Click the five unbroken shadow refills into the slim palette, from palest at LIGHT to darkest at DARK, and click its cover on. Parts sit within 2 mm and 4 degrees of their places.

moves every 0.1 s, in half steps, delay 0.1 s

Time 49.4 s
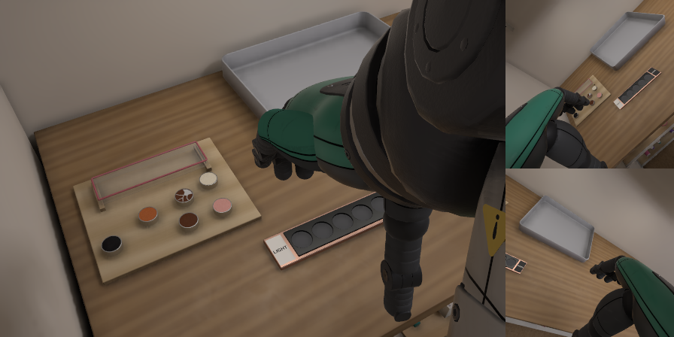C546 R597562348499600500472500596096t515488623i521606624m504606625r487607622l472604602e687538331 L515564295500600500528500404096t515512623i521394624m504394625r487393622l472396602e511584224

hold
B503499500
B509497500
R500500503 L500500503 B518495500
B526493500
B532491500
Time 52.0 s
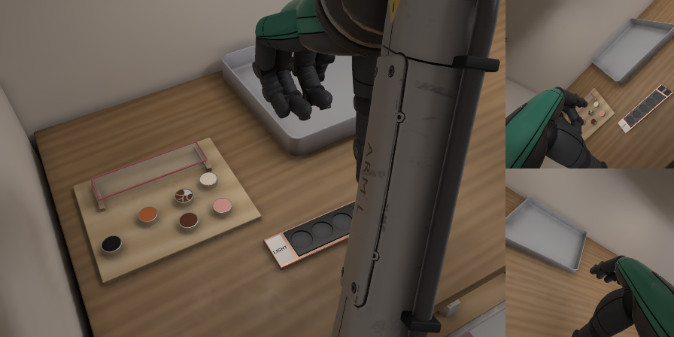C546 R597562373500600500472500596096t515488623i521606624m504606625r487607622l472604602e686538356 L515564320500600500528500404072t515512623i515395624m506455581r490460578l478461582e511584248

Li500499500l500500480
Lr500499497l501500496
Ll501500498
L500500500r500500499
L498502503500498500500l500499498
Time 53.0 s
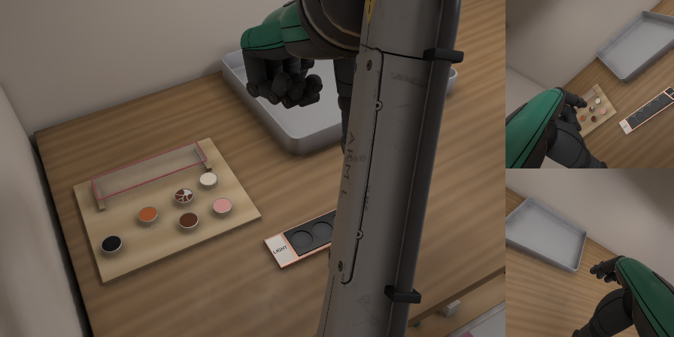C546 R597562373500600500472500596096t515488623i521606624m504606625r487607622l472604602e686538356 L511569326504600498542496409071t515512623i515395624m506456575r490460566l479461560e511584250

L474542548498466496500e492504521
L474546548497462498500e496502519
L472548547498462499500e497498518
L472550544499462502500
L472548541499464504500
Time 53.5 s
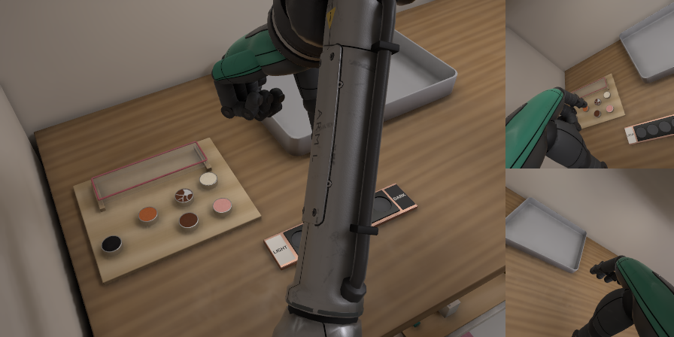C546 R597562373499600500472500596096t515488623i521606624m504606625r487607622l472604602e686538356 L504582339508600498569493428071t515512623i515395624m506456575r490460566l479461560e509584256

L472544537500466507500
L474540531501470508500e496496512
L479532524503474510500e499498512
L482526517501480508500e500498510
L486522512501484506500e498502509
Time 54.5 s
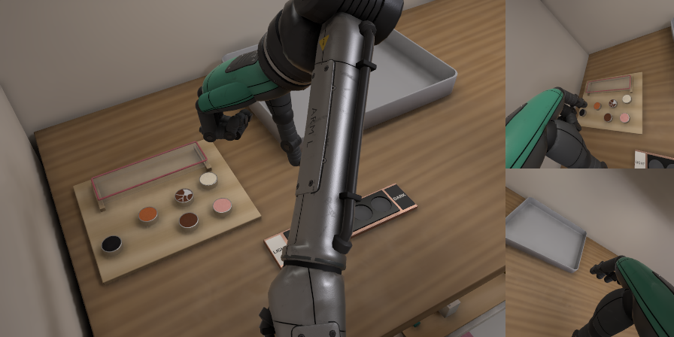C546 R597562373500600500472500596096t515488623i521606624m504606625r487607622l472604602e687537356 L496593348500600500588500452071t515512623i515395624m506456575r490460566l479461560e508584260

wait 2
L500500500i500501500
L496504505500496500500t500494501i500506501
L492512511500492500500t500489501i500511501
L486524522500486500500t500488501i500510500
L479534532500482500500t500487500
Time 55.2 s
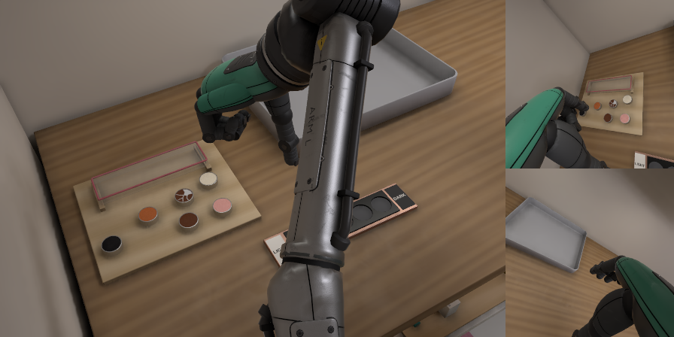C546 R597562373500600500472500596096t515488623i521606624m504606625r487607622l472604602e687537356 L495595349500600500589500455058t515504624i515406627m506456575r490460566l479461560e508584263

L476542539500478500500t500487500i500508499e496494532
Re501498498 L474548541502476501500t500487500i500511500e499488534
L474548541502474501500t500487500i500511500e498488539
L472552541500474503500t500489500i500512500e499488542
L472554544500474503500t500496500i500505500m500500499l500500499e500484543
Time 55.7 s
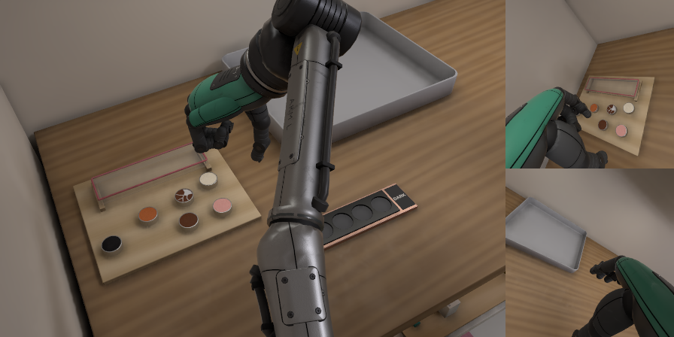C546 R597562373500600500472500596096t515488623i521606624m504606625r487607622l472604602e687537356 L488607360501600500597499475031t515485624i515421626m506456575r490460566l479461560e508582272

L473558542502474501500t501484497i502517497m500500497r500499498l500500498e504482545
L474560541500474500500t500499500i500502500m500501500r500500501l500500499e506482549
L474558541502476501500t500496499i500506499r500500501e509480552
L476554535502478501500t499505501i498494501m500500502l500500501e510484550
L481544528502482501500e510486543
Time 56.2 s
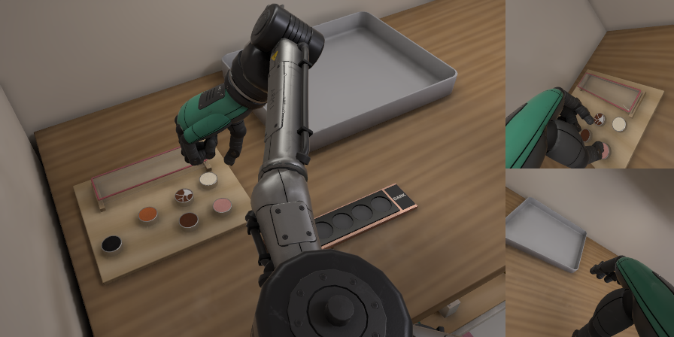C546 R597562373500600500472500596096t515488623i521606624m504606625r487607622l472604602e687537356 L481623371500600500600500498016t515476624i516432625m506457574r490460566l479461559e510577286

L487532520502488501500e509490532
L493518512502494501500i500499500e506494519
L496508505
L498502499500498500500
hold
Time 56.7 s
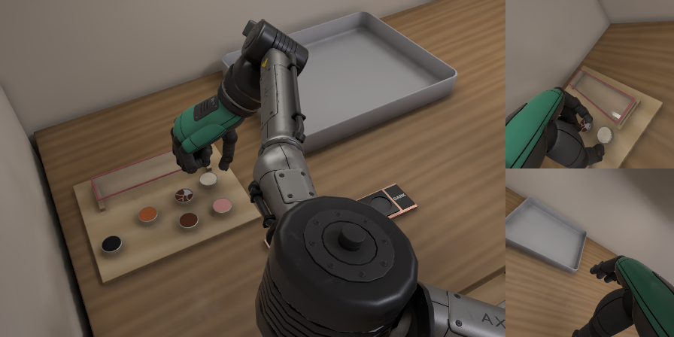C546 R597562373500600500472500596096t515488623i521606624m504606625r487607622l472604602e687537356 L478629375500600501600500506021t515479624i515428625m506456575r490460566l478461560e511576291

L502498501
L502500501
L499506502
L495514504
L495522504
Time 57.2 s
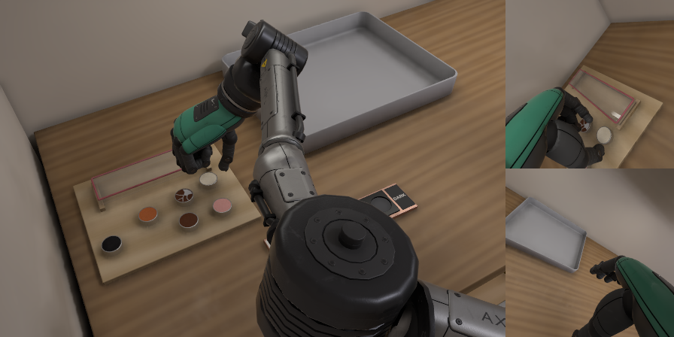C546 R597562373500600500472500596096t515488623i521606624m504606625r487607622l472604602e687537356 L478630375500600500600500507021t515479624i515428625m506456575r490460566l478461560e511576291

L498526503e502494507
L500524500
L500518500
L501516498
L500510500
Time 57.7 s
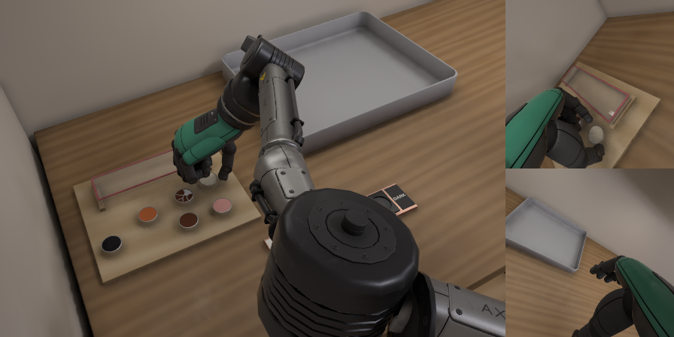C546 R597562373499600500472500596096t515488623i521606624m504606625r487607622l472604602e687537356 L477636376500600500600500507021t515479624i515428625m506456575r490460566l478461560e511576292

L500506500
hold
Li500499500
hold
Lt501498500i500502500
L498498499t501492500i500508500
L498496499t500498500i500501500
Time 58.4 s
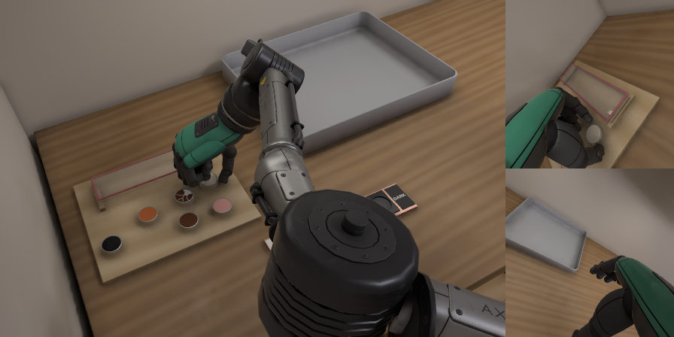C546 R597562373499600500472500596096t515488623i521606624m504606625r487607622l472604602e687537356 L477637376500600500600500507018t515477624i515430625m506456575r490460566l478461560e511576292

L500496500t501494499i501506499m500500498r500500498l501500499
L501494498t500490498i501509498m500500497r500500497l501500497
L501488498t501488498i501511498m500500497
L500480500m500500497r500500497l501500497
L503468500500502500500i501511498m500500497r500500497l501500498
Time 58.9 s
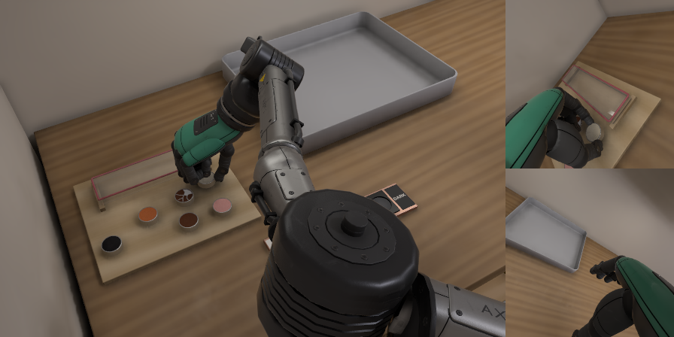C546 R597562373500600500472500596096t515488623i521606624m504606625r487607622l472604602e687537356 L477635376500600500600500507012t515472624i515433625m507456571r490460563l479461557e511575292

L505462496499506502500t501490497m500500497r500500497l500500498
L509464492499508502500m500500497r500500497l500500498
L513472490500512500500t501489497i502511497m500500497r500500497l500500498
L523480482498522499500
L533486472498532499500m500500497r500499498l500499498
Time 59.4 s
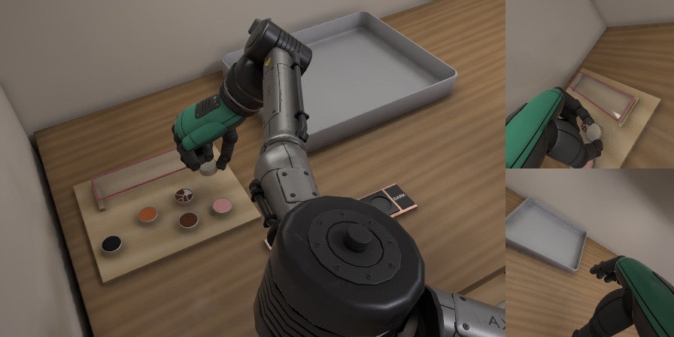C546 R597562373500600500472500596096t515488623i521606624m504606625r487607622l472604602e687537356 L480627373499600500600501496012t515473624i516434625m507456567r491460559l479461553e510574286

L537492468500538500500
L538498466501540498500
L540500467500538497500m500499498r499499499l500499499
L540500467498538499500
L540500467500538500500
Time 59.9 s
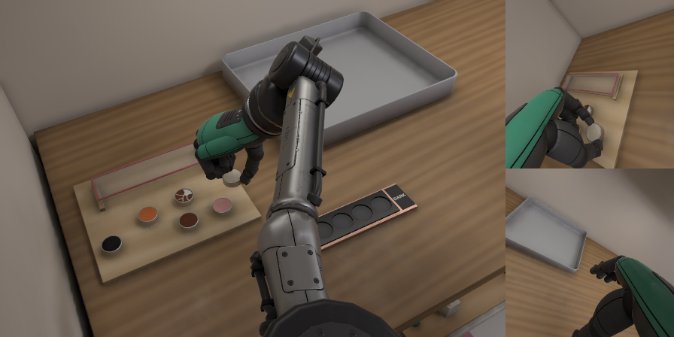C546 R597562373500600500472500596096t515488623i521606624m504606625r487607622l472604602e687537356 L491626365500600500593500462013t515472624i516434625m507455563r490459557l478459551e508580269

L540500467500538500500r500499499l500499499
L540500467500540497500
L538500469500540497500
L538500469498538499500
L540500467500538500500
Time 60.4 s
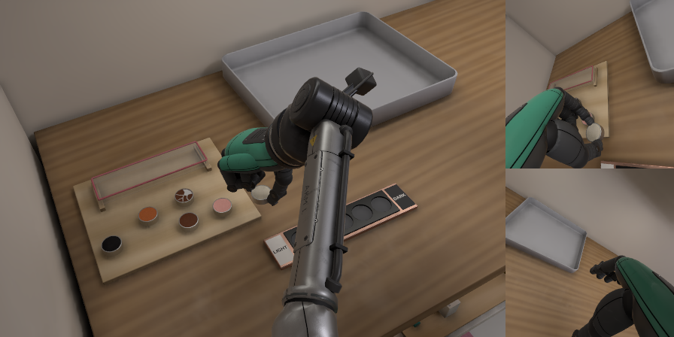C546 R597562373500600500472500596096t515488623i521606624m504606625r487607622l472604602e687537356 L501626356500600500573500432013t515472624i516434625m507455563r490458556l478458551e509590255

L540506467500538500500
L537512468498538499500e516532452
L533516472500534497500
L527520478500526497500
L518518483500518500500
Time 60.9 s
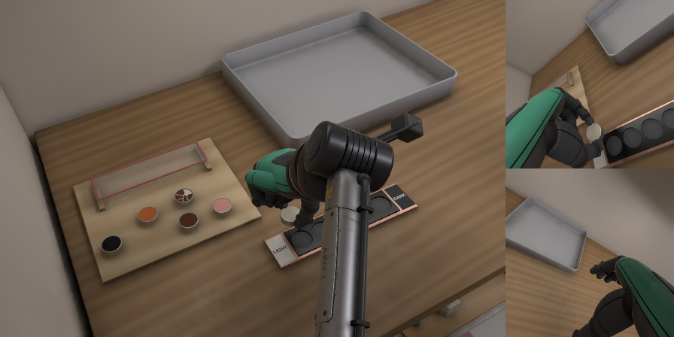C546 R597562373500600500472500596096t515488623i521606624m504606625r487607622l472604602e687537356 L510629349500600500549500413013t515472624i516434625m507455563r490458556l478458551e513598244

L512514491500512500500
L505508496
L501502498
hold
hold
L502504497
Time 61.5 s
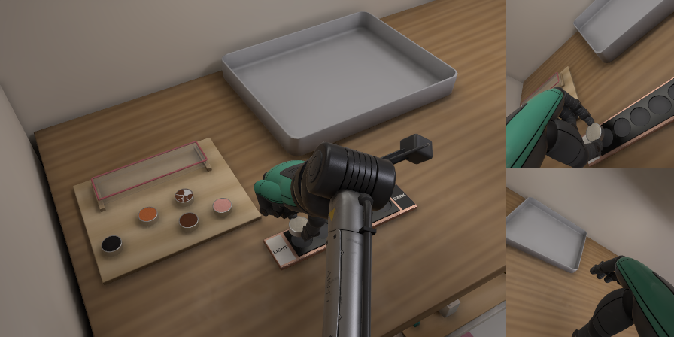C546 R597562373500600500472500596096t515488623i521606624m504606625r487607622l472604602e687537356 L511631348500600500544500410013t515472624i516434625m507455563r490458556l478458551e515600242

L505510494
L504516495
L502518497
L501516498
L501512498
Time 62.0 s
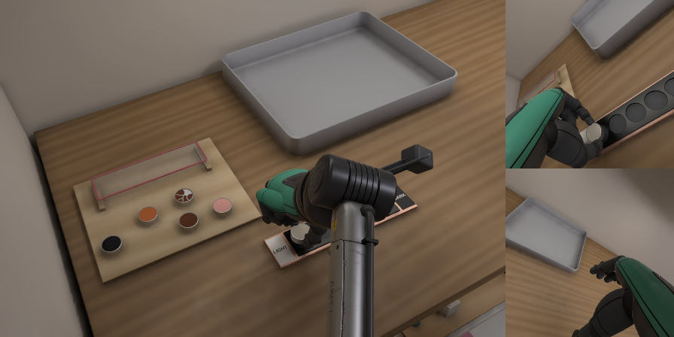C546 R597562373500600500472500596096t515488623i521606624m504606625r487607622l472604602e687537356 L512635347500600500544500410013t515472624i516434625m507455563r490458556l478458551e515601241

L500510500
L500508500
hold
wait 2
L500500500t501495499i500505499
L500498500t500499500i500500501
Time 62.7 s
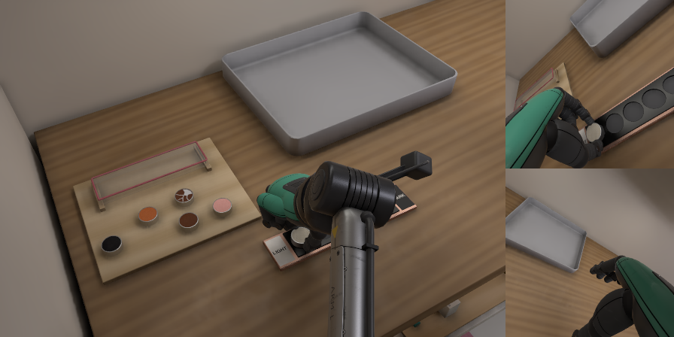C546 R597562373499600500472500596096t515488623i521606624m504606625r487607622l472604602e687537356 L512636347500600500544501410013t515473624i516434625m507455563r490458556l478458551e516601240

Lt500501500i500499500
Lt500501500i501498500
L500496500t500502500i500498499
L500494500t500503500i500497500
L500488500t500503500
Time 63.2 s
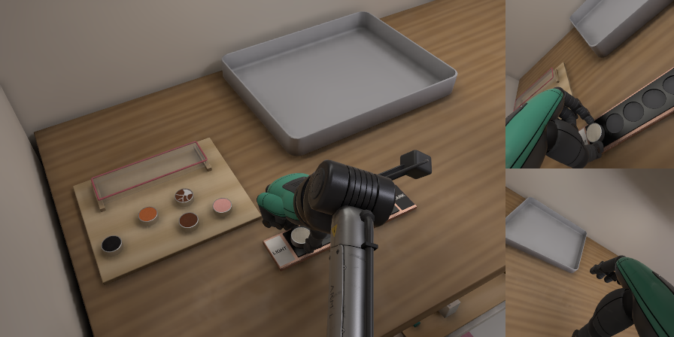C546 R597562373500600500472500596096t515488623i521606624m504606625r487607622l472604602e687537356 L512636347500600500544500410017t515475624i516431625m507455563r490458556l478458551e515601241

L499482502i500498500m500501504r500501502l500501501
L493482512t500502500i500498500m500502507r500502506l501502505
L488488523m500502507l500502504
L484496528m500500506l501501506
L484502528i499500500m500499504r500500502l500501504
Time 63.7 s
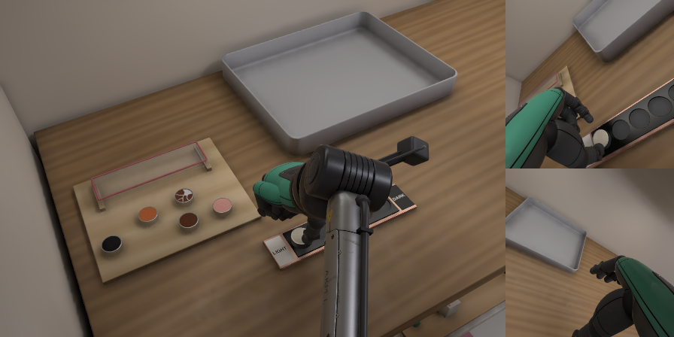C546 R597562373500600500472500596096t515488623i521606624m504606625r487607622l472604602e687537356 L510632350500600500544500410020t515478624i516428625m507457570r490460561l478460555e513598245

L490508520m499499503r500500502l501501504
L496512509r500500502l500500502
L499516502m500500501r500500502
L500518500r500500502
L500524500
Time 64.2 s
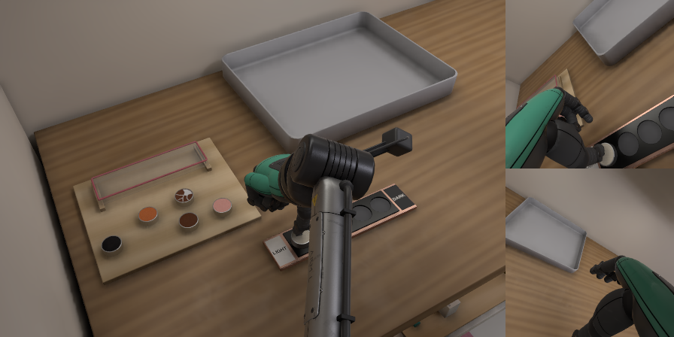C546 R598561373499600500472500596096t515488623i521606624m504606625r487607622l472604602e687537356 L508634354500600500544500410022t515479624i515428626m506456574r490460565l478461559e512596247

L498526499
Lt501500501
hold
L497524498500500500500
Lt502500501
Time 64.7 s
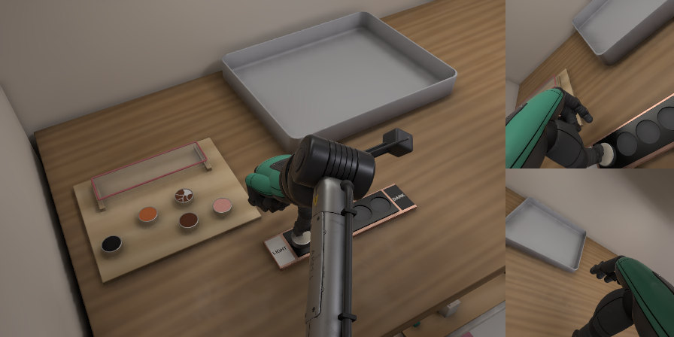C546 R598562373499600500472500596096t515488623i521606624m504606625r487607622l472604602e687537356 L509634354500600500544500410022t514479624i515428625m507456574r490460566l478461559e512596248

hold
L498522499
L498514499t502500502
L497500498t503500502
L496482499
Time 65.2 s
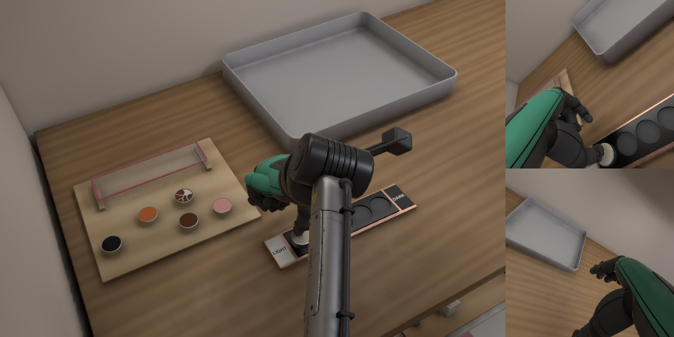C546 R598562373499600500472500596096t515488623i521606624m504606625r487607622l472604602e687537356 L509634354500600499544499410021t515478625i515428625m507456574r490460566l478461559e512596248

L494466501t502501500
L484458505t499500499
L466466509
L436480519
L414494528500502500500
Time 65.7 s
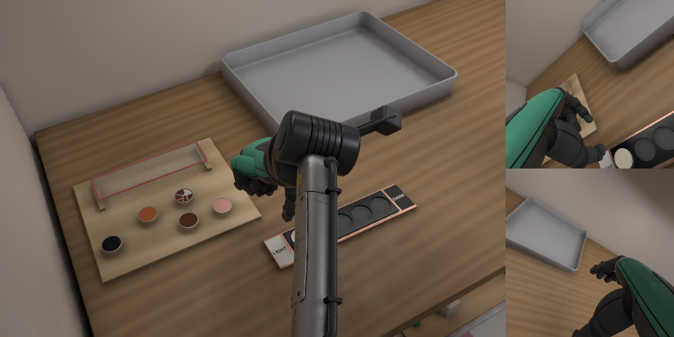C546 R598562373499600500472500596096t515488623i521606624m504606625r487607622l472604602e687537356 L501626356500600500544500410021t516479625i515428625m507456574r490460566l478461559e511594250

L412504527
L427510520
L452510514
L471508508
L486506505
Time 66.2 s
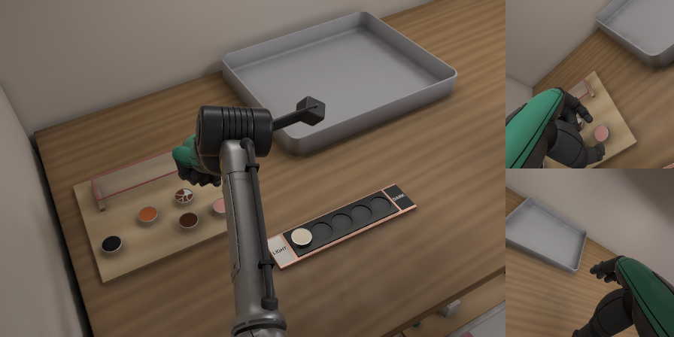C546 R597562373499600500472500596096t515488623i521606624m504606625r487607622l472604602e687537356 L484628361500600500543500410021t515479625i515428625m507456574r490460566l478461559e509589256

hold
hold
L501498498
L501500498
L500506503
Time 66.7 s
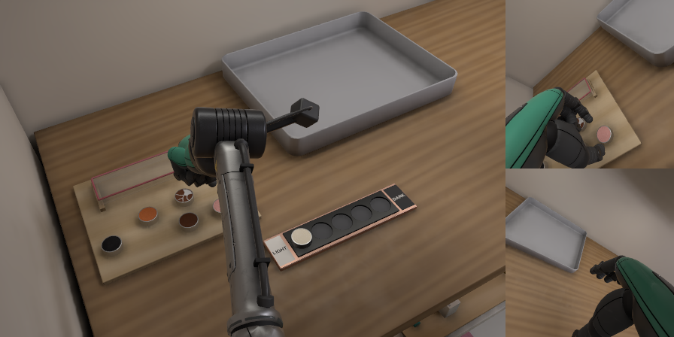C546 R597562373499600500472500596096t515488623i521606624m504606625r487607622l472604602e687537356 L484629361500600500543500410021t515479625i515428625m507456574r490460566l478461559e509589256

L501516506
L501524506
L502528501
L500526500
L501522498
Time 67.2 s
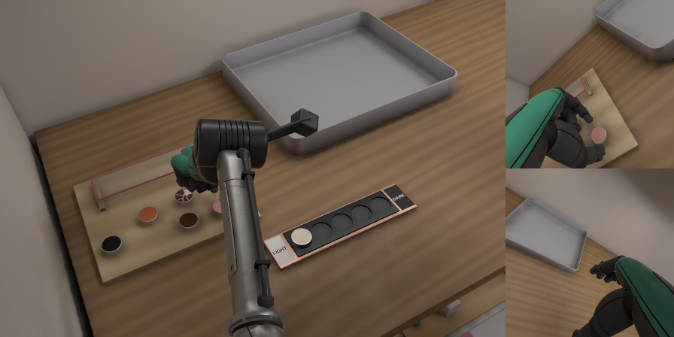C546 R597562373500600500472500596096t515488623i521606624m504606625r487607622l472604602e687537356 L484634362500600500543500410021t515479625i515428625m507456574r490460566l478461559e509589257

L500516500
L500510500
hold
L501504498
hold
hold
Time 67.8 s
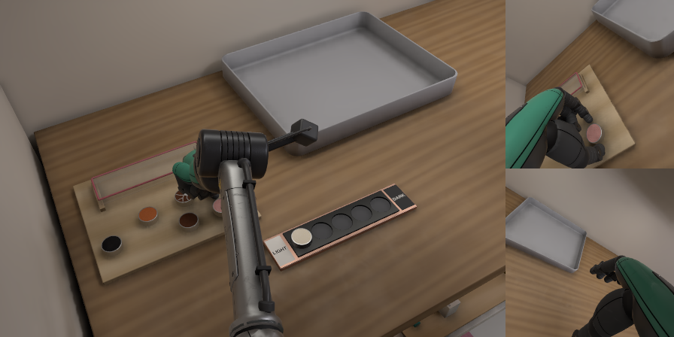C546 R597562373499600500472500596096t515488623i521606624m504606625r487607622l472604602e687537356 L484637362500600500543500410021t515478625i515428625m507456574r490460566l478461559e509589256

L500500500t500494500i501505500
L500496500
Li500506500
L500494500t500495500i500505500
L501488498t500498499i500502499
L501478498t500493498i501506498m500500499r500500499l501500499
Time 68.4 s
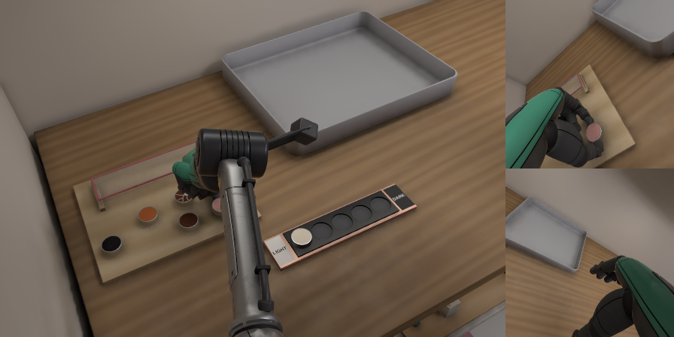C546 R597562373500600500472500596096t515488623i521606624m504606625r487607622l472604602e687537356 L484636362500600500543500410014t515473625i515432626m507456574r490460566l478461559e509589256

L503470500t500489497i501511497m500500497r500500497l501500497
L507464498t501488497
L519464494i501511497m500500497r500500497
L536470489m500500497r500500497l500500498
L563480480m500500497l500500498
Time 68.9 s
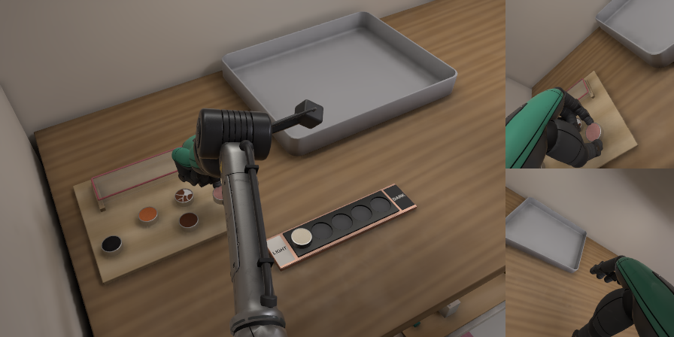C546 R597562373500600500472500596096t515488623i521606624m504606625r487607622l472604602e687537356 L487628361500600500543500410012t515472624i515433625m507456570r490460562l479461556e509590255

L589488472m500500497r500500497l500499498e507522468
L601498468m500500497r500499497l501499498e510520467
L601510468
L590518473m500500497r500499498l500499498
L574522478
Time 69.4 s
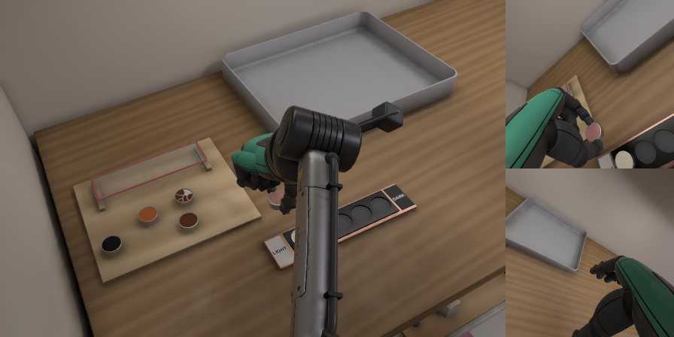C546 R597562373500600500472500596096t515488623i521606624m504606625r487607622l472604602e687537356 L510627354499600500543501410012t515472624i515433625m507456566r490459558l479460553e512595248

L552518484
L531514488m500499498r499499499l500499499
L515508494
hold
Lr500498499l500500499
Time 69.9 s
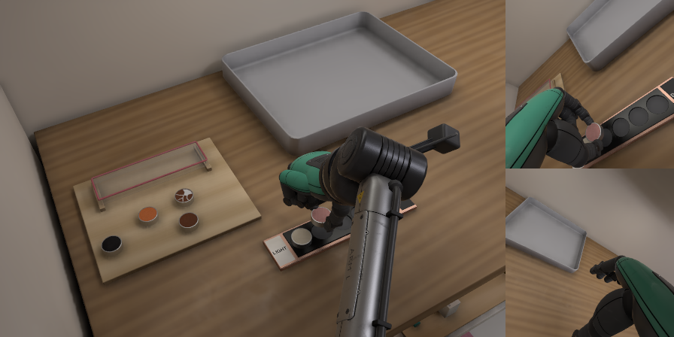C546 R597562373500600500472500596096t515488623i521606624m504606625r487607622l472604602e687537356 L520631351500600500543500410013t515472624i515433625m507455563r490458557l478458551e512597246

hold
L500500500
L501504498
L502510497
L502514497
L502518497
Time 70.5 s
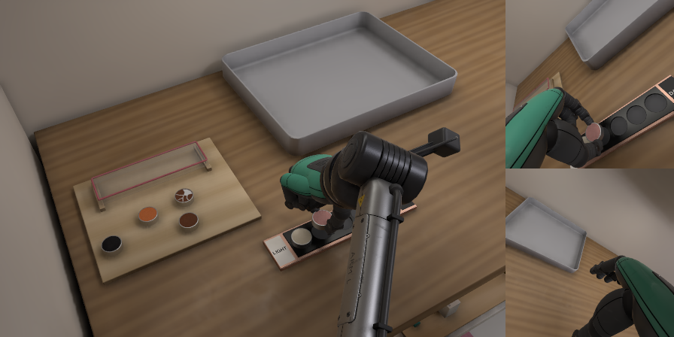C546 R597562373500600500472500596096t515488623i521606624m504606625r487607622l472604602e687537356 L520633350500600500543500410013t515472624i515433625m507455562r490457556l478458551e513598246

L501518498
L501514498
L500510500
L500506500
L500502500
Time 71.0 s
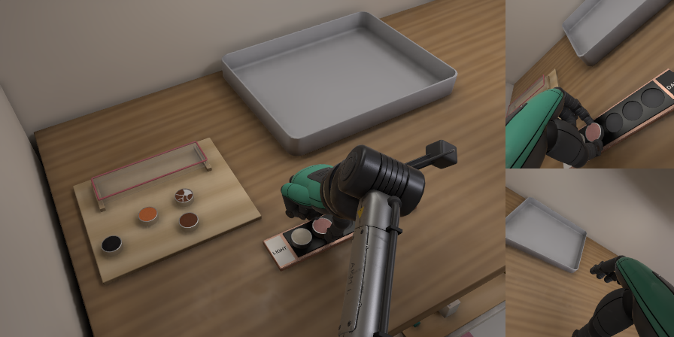C546 R597562373500600500472500596096t515488623i521606624m504606625r487607622l472604602e687537356 L520636350500600500543500410013t515472624i515434625m507455562r490457556l478458551e513598245

hold
R500500500
hold
Lt500491498i502508498
Lt500497499i501503499
L500498500t500501500i500499500
Lt500501500
Lt500502500i499498500
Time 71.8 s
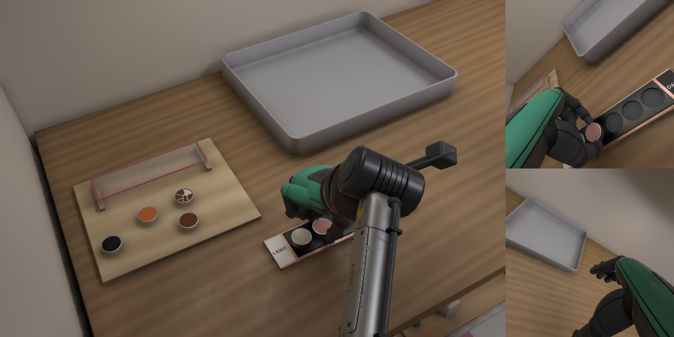C546 R597562373500600500472500596096t515488623i521606624m504606625r487607622l472604602e687537356 L520636350500600500543500410015t515474624i515432625m507455562r490457556l478458551e513598245

L500496500t500502500i500498500
L500494500t500503500i500496500
L500488500t500504500i500498500m500501503r500502502l500501502
L499482502m500501506r500501504l500501503
L493482512i500499500m499500507r500502507l501502506
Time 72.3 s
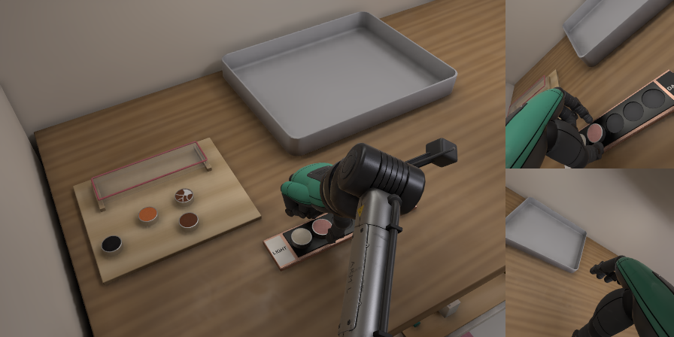C546 R597562373500600500472500596096t515488623i521606624m504606625r487607622l472604602e687537356 L520634350500600500543500410020t515478624i515428625m507456564r490458557l478459552e513598245

L486488522m499500506l500501504
L484496528m500500506r500500504l500500503
L484502528m500500502r500500502l500500502
L488508519m500500502r500500502
L494512508m500500502
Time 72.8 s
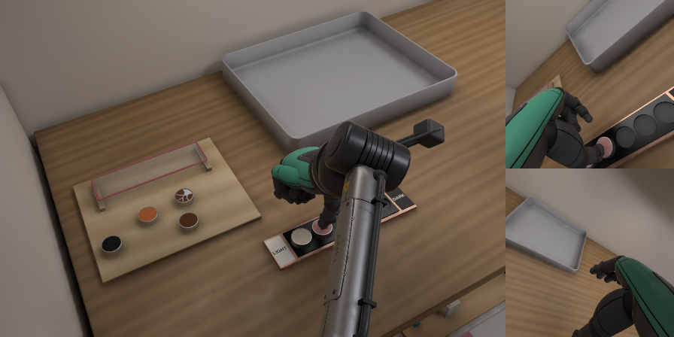C546 R597562373500600500472500596096t515488623i521606624m504606625r487607622l472604602e687537356 L516633356500600499543499410022t515479624i515427625m506456572r490459564l478460557e510593251

L498516503m500500502r500500502l501500501
L500520500r500501501
L500524497
L498526499t501499500l500501501
L498526499
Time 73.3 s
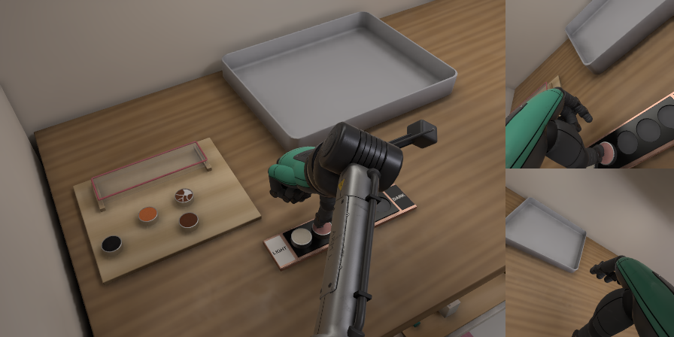C546 R598562372499600500472500596096t515488623i521606624m504606625r487607622l472604602e687537356 L516634357500600500543500410022t514479624i515427625m506456574r490460566l479460559e510593251

Lt502499501
Lt502498501
hold
L497524498t503498501
L497514498
L497502498
L496484499t503499501
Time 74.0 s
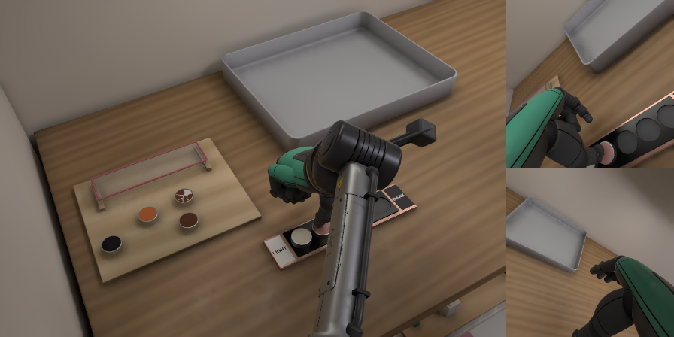C546 R598562373499600500472500596096t515488623i521606624m504606625r487607622l472604602e687537356 L516634357501600499543499410022t515479624i515427625m506456574r490460566l478461559e510593252

L493466500
L483458500t499500500
L466462499t498501499
L434474501
L408486503
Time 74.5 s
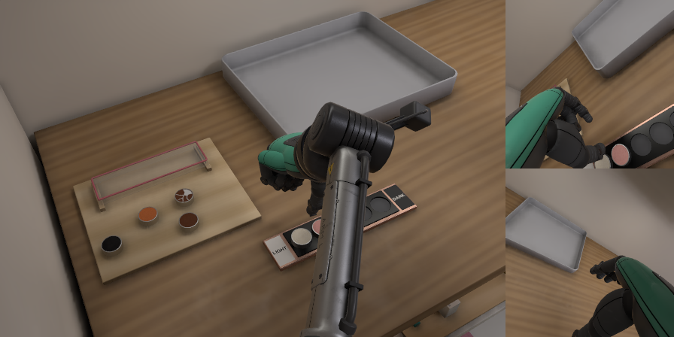C546 R598562373499600500472500596096t515488623i521606624m504606625r487607622l472604602e687537356 L510626357500600500543500410021t516478625i515427625m506456574r490460566l478461559e510593251

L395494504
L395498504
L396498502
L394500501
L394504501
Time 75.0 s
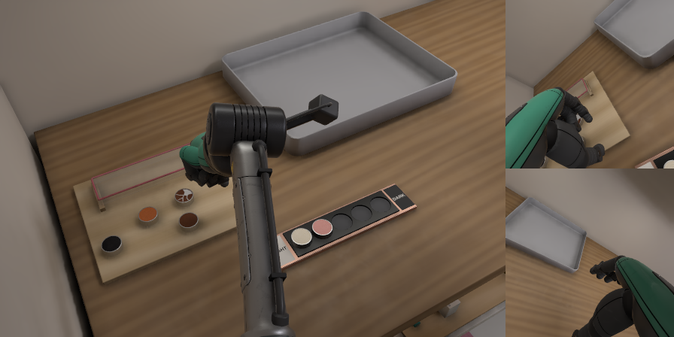C546 R597562373499600500472500596096t515488623i521606624m504606625r487607622l472604602e687537356 L483625358501600500543499410022t515479624i515427625m506456574r490460566l478461559e509590255

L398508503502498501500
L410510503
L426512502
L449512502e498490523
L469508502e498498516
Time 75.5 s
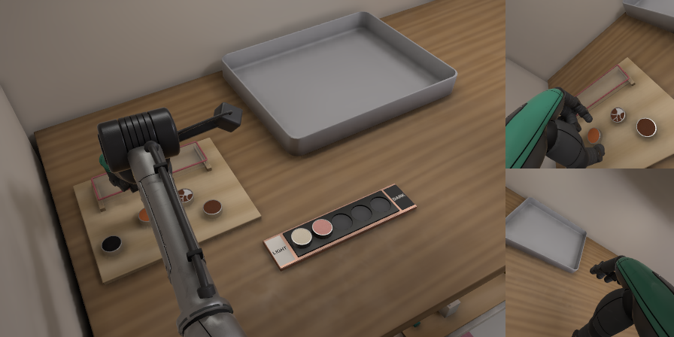C546 R597562373499600500472500596096t515488623i521606624m504606625r487607622l472604602e687537356 L459627358501600500544500410022t515479624i515427625m506456574r490460566l478461559e508584262

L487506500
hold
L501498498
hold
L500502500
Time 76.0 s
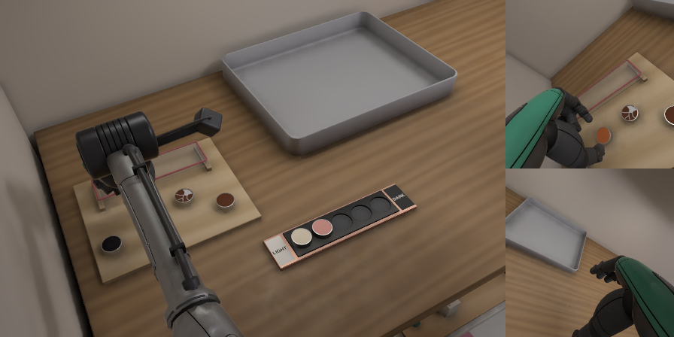C546 R597562373499600500472500596096t515488623i521606624m504606625r487607622l472604602e686538356 L457628358500600500544500410022t515479624i515427625m506456574r490460566l478461559e508584263

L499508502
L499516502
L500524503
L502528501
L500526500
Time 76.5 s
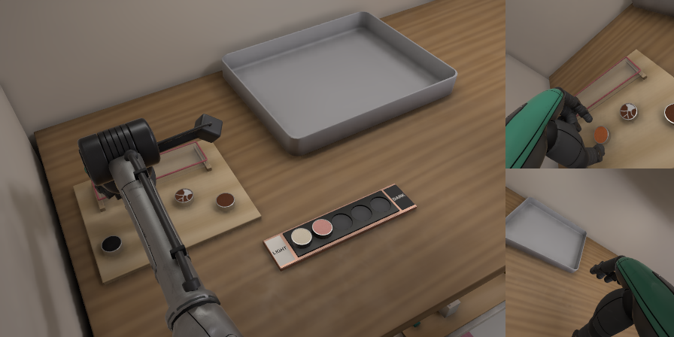C546 R597562373500600500472500596096t515488623i521606624m504606625r487607622l472604602e687538356 L457632359500600500544500410022t515479624i515427625m506456574r490460566l478461559e508584264

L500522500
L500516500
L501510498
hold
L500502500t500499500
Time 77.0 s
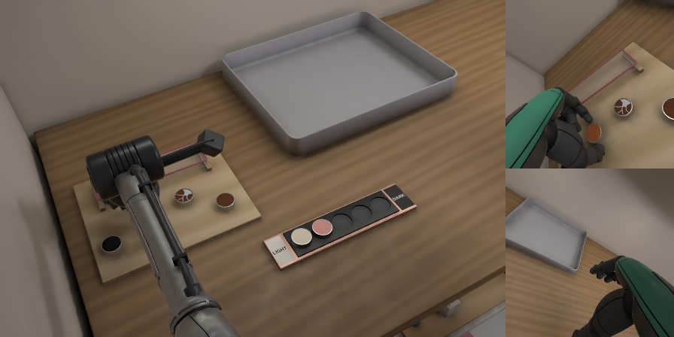C546 R597562373499600500472500596096t515488623i521606624m504606625r487607622l472604602e687538356 L457637359500600500544500410022t515479624i515427625m506456574r490460566l478461559e508585264

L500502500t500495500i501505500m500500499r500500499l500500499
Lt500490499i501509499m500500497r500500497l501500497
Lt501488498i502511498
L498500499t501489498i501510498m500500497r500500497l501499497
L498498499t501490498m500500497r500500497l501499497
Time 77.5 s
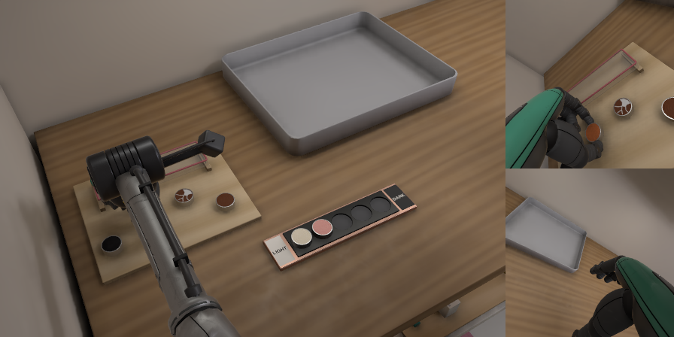C546 R597562373499600500472500596096t515488623i521606624m504606625r487607622l472604602e687538356 L457637359500600500544500410013t515473624i516433624m506456571r490460563l479461556e508585264

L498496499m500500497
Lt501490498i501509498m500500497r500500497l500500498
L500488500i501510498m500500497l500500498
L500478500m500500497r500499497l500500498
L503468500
